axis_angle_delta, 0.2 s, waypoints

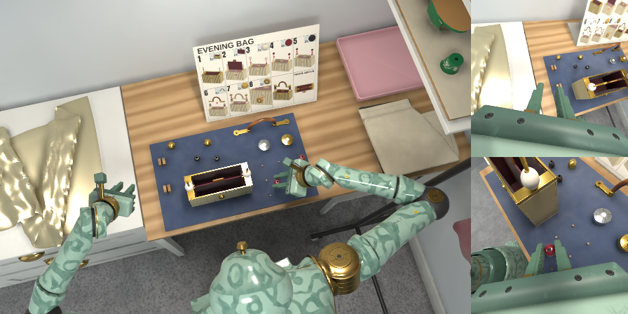R 408 -244 85, 32 49 -81, 83 -55 0, 21. L 534 196 247, 51 -36 -78, -57 -82 1, 24. Base. Camera 148 23 1386, 29 -13 -95, -40 -92 0

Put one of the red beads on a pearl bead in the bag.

right position: 0.8 0.1 5.4; rotation: 0.16 0.27 -0.95 0.5; gripper: 0.1
left position: 0.0 0.0 0.0
base: 0.0 0.0 0.0
